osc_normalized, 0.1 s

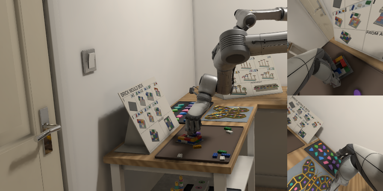R 526 -421 297, 0 0 -100, 100 0 0, 104, tips 9 -10 133, 25 112 135, 7 113 135, -11 113 131. L 660 59 32, 4 -9 -100, -42 -91 6, 2, tips 18 -38 122, 19 -64 123, 7 -48 72, -10 -45 63. Camera 469 1637 528, 24 -95 -19, -97 -23 -6

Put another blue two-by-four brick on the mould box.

[0.000, 0.000, 0.000, 0.000, 0.000, 0.000, -1.00, 0.000, 0.000, 0.000, 0.000, 0.000, 0.000, 0.000, 0.000, 0.000, 0.000, 0.000, 0.000, 0.000, 0.003, -0.015, 0.000, 0.000, 0.000, 0.99, 0.000, 0.000, 0.000, 0.000, 0.000, 0.000, 0.000, 0.000, 0.000, 0.000, 0.000, 0.000]
